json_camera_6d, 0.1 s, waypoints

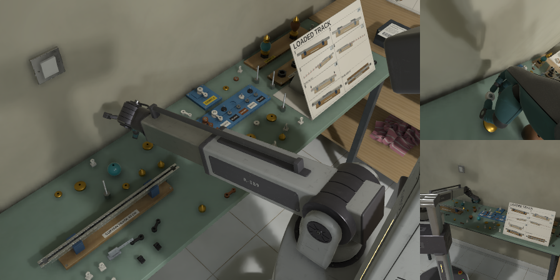R -246 -30 1593, -12 64 76, 27 -71 64, 3, tips 17 30 104, 18 63 105, 7 34 80, -9 30 72, -18 31 65. Base. Camera 1203, 0 -67 -74
{"arm": {"position": [-0.246, -0.030, 1.593], "rotation": [-0.954, -0.286, 0.089, 0.274, -0.714, 0.644], "gripper": 0.003, "thumb": [0.017, 0.030, 0.104], "index": [0.018, 0.063, 0.105], "middle": [0.007, 0.034, 0.080], "ring": [-0.009, 0.030, 0.072], "little": [-0.018, 0.031, 0.065]}, "base": [0.000, 0.000, 0.000]}

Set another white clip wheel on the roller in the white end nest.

{"arm": {"position": [-0.194, -0.041, 1.595], "rotation": [-0.955, -0.284, 0.086, 0.272, -0.720, 0.639], "gripper": 0.001, "thumb": [0.017, 0.031, 0.103], "index": [0.018, 0.060, 0.104], "middle": [0.007, 0.034, 0.080], "ring": [-0.008, 0.030, 0.071], "little": [-0.017, 0.032, 0.066]}, "base": [0.000, 0.000, 0.000]}
